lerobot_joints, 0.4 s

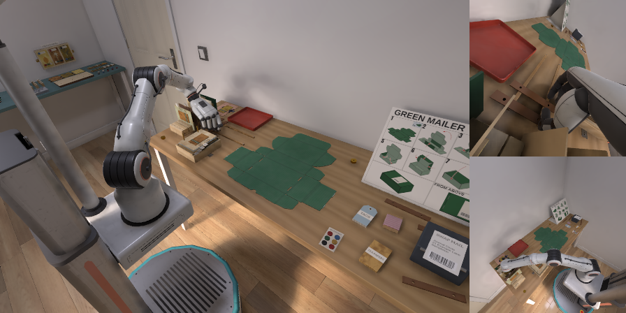R joints -36 57 62 -63 106 103, 642 269 7, 0 -3 -100, -3 -100 3, 15, tips 24 41 155, 25 92 156, 9 62 105, -14 57 94, -31 55 85. Torso joints 477. Base. Camera -144 -701 749, 55 58 -60, 66 -74 -10
{"j1.pos": -36.0, "j2.pos": 56.8, "j3.pos": 61.9, "j4.pos": -63.4, "j5.pos": 106.2, "j6.pos": 102.7, "grip.pos": 11, "thumb_x.pos": 24.2, "thumb_y.pos": 41.2, "thumb_z.pos": 154.5, "index_x.pos": 24.5, "index_y.pos": 92.5, "index_z.pos": 156.3, "middle_x.pos": 9.1, "middle_y.pos": 62.1, "middle_z.pos": 105.2, "ring_x.pos": -13.9, "ring_y.pos": 57.3, "ring_z.pos": 93.8, "little_x.pos": -30.5, "little_y.pos": 55.1, "little_z.pos": 85.0, "t1.pos": 476.7, "forward.pos": 0.0, "left.pos": 0.0, "turn_left.pos": 0.0}

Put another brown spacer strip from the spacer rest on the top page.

{"j1.pos": -36.0, "j2.pos": 57.0, "j3.pos": 61.9, "j4.pos": -63.4, "j5.pos": 106.0, "j6.pos": 102.8, "grip.pos": 6, "thumb_x.pos": 24.2, "thumb_y.pos": 45.3, "thumb_z.pos": 154.4, "index_x.pos": 24.5, "index_y.pos": 87.5, "index_z.pos": 156.3, "middle_x.pos": 8.2, "middle_y.pos": 62.2, "middle_z.pos": 105.1, "ring_x.pos": -14.7, "ring_y.pos": 57.3, "ring_z.pos": 94.1, "little_x.pos": -30.3, "little_y.pos": 55.1, "little_z.pos": 85.2, "t1.pos": 476.6, "forward.pos": 0.0, "left.pos": 0.0, "turn_left.pos": 0.0}
